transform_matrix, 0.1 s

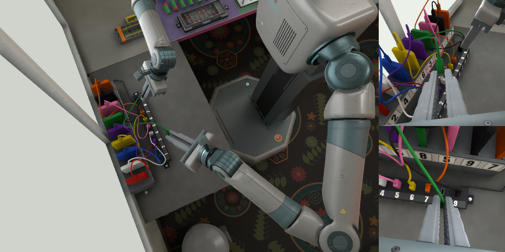R 580 -109 111, 41 0 -91, -1 -100 0, 8. L 554 119 224, 41 -73 -55, -87 -49 0, 11. Base. Camera 609 388 1226, -12 -27 -96, -91 42 0
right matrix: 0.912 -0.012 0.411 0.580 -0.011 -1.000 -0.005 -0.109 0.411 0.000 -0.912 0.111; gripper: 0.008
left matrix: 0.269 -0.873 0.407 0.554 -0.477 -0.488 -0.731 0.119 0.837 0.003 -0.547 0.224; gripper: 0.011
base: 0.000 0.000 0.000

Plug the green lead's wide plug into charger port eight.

right matrix: 0.911 -0.013 0.413 0.605 -0.013 -1.000 -0.003 -0.111 0.413 -0.002 -0.911 0.097; gripper: 0.000
left matrix: 0.270 -0.873 0.405 0.536 -0.477 -0.487 -0.732 0.125 0.836 0.005 -0.548 0.204; gripper: 0.000
